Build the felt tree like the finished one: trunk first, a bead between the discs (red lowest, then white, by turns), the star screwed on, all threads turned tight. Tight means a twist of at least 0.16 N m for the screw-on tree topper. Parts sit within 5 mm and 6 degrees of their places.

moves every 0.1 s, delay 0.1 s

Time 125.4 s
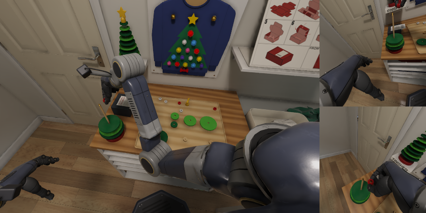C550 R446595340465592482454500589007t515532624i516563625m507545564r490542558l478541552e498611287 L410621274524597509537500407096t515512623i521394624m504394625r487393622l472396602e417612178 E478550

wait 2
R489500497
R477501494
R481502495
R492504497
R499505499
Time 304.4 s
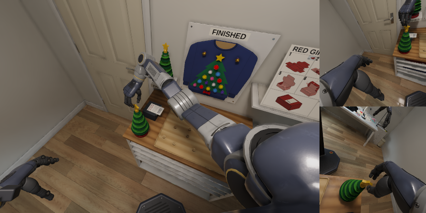C550 R466635369500600500426500433024t515528624i524566625m507567625r490540566l479539559e522588326 L410621274524597509537500407096t515512623i521394624m504394625r487393622l472396602e417612178 E478550

R501514499t500505500i500495500m500495500
R501509499t500505500i500494500m500495500
R501504498t500504500i500495500m500495500
Rt500505500i500494500m500499500
R502500499t500501500i500494500m500501500
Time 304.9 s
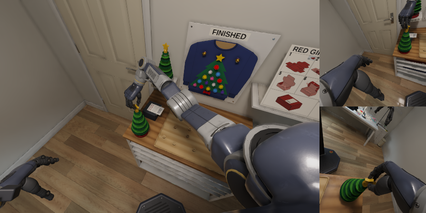C550 R466641369500600500426500433009t515535625i524557626m506559626r490540566l479539559e522589325 L410621274524597509537500407096t515512623i521394624m504394625r487393622l472396602e417612178 E478550

Rt500500499i500494500
Rt501509497i498495498m500494498r500500499
Rt502518494i497492496m500490497r500500497l500500498
R502502499t503524491i497489494m499488495l501500497
R502503499500502500500r500500497
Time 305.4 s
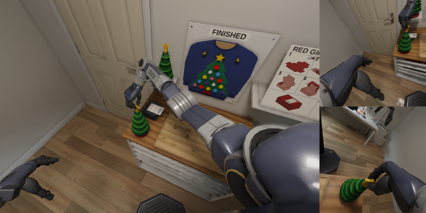C550 R466641369500600500426500433006t515536624i524556626m507559625r490540565l479539559e522589325 L410621274524597509537500407096t515512623i521394624m504394625r487393622l472396602e417612178 E478550

R502503499500513500500i497488495r500500497l501501498
R502503499500524500500l500500498
R502503499500529500500r500500497l500500498
R501503499500536500500
R501503499500546500500r500500497l500501498
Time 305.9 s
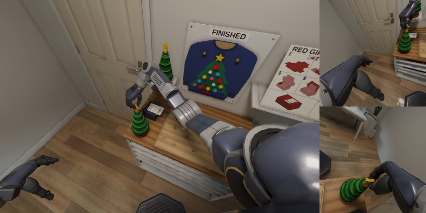C550 R466641370500600500409500458005t514537624i523555625m506558625r490540561l479540555e528601321 L410621274524597509537500407096t515512623i521394624m504394625r487393622l472396602e417612178 E478550

R501503499500551500500
R501503499499552500500
R500503499499552500500r499501498l500501498
R500503499500552500500
R500503499500552500500
